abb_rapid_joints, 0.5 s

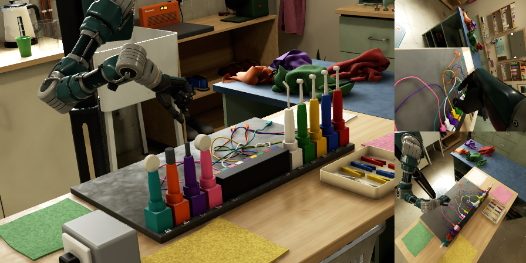R joints -41 30 72 112 94 -92 -100, 219 -501 177, 41 -23 -88, 49 87 0, 10, tips 15 29 124, 15 65 125, 6 43 74, -10 40 66, -22 39 59. Torso joints 783. Base. Camera 155 -2103 710, 6 94 -34, 99 -9 -8
MoveAbsJ [-40.6,29.7,72.1,112.2,94.3,-91.9,-99.9], vmax, fine, tool0;
g_MoveTo 9.7;
Set_thumb [15.4,29.2,124.4];
Set_index [15.1,64.7,125.0];
Set_middle [6.5,43.2,73.7];
Set_ring [-10.2,39.8,66.1];
Set_little [-21.7,38.8,59.3];
Set_torso [782.7];
Set_base [0.0,0.0,0.0];

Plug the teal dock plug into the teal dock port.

MoveAbsJ [-34.1,39.8,58.6,115.3,99.3,-93.9,-103.2], vmax, fine, tool0;
Set_thumb [15.9,30.1,124.2];
Set_index [15.0,64.3,125.0];
Set_middle [6.1,43.4,73.2];
Set_ring [-10.2,39.7,66.1];
Set_little [-21.2,39.3,59.0];
Set_base [-0.1,0.1,0.0];
